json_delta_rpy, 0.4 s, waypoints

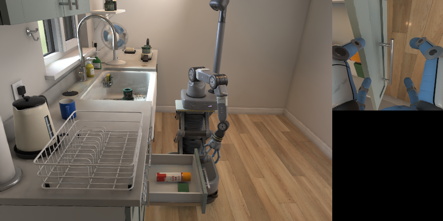R 407 58 130, 8 -32 -94, 70 69 -17, 97, tips 0 -55 123, 54 0 123, 0 55 123, -55 0 123. Camera 1755 -255 1035, -92 2 -40, 1 100 3

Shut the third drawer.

{"arm": {"position": {"x": -9.1, "y": 17.0, "z": -66.7}, "rotation": {"roll": -7.1, "pitch": -3.1, "yaw": -1.5}, "grip": 0.76, "thumb": {"thumb_x": 0.0, "thumb_y": -0.2, "thumb_z": -0.3}, "index": {"index_x": -0.1, "index_y": 0.0, "index_z": 0.1}, "middle": {"middle_x": 0.0, "middle_y": 0.1, "middle_z": 0.1}, "ring": {"ring_x": 0.1, "ring_y": 0.0, "ring_z": -0.4}}}
